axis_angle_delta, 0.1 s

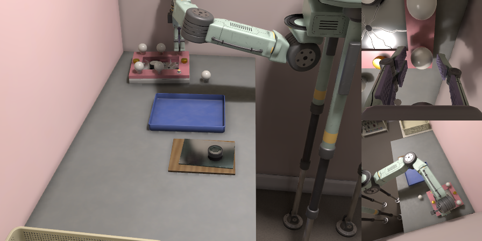R 685 -304 84, 0 0 -100, 12 -99 0, 52. Base. Camera 433 1373 860, 12 -81 -57, -99 -14 -2

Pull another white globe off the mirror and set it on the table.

position: 0.0 0.0 -1.2; rotation: -0.13 -0.99 -0.03 0.1
base: 0.0 0.0 0.0
